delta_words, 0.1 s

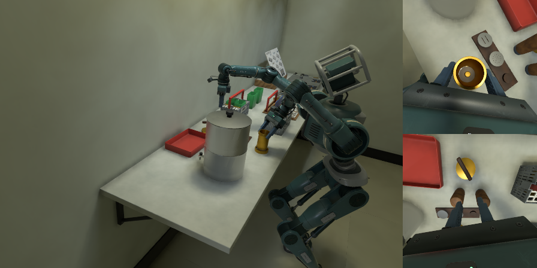R 155 578 1611, 0 100 0, 21 0 98, 34. L 388 664 1413, -54 81 -21, -39 -2 92, 66. Base. Camera 1574, 3 44 90, 100 -6 0

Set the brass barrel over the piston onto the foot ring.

R right 0 L right 2 down 2 near 5 tipaway 4 tipleft 2 close 12 B500500500
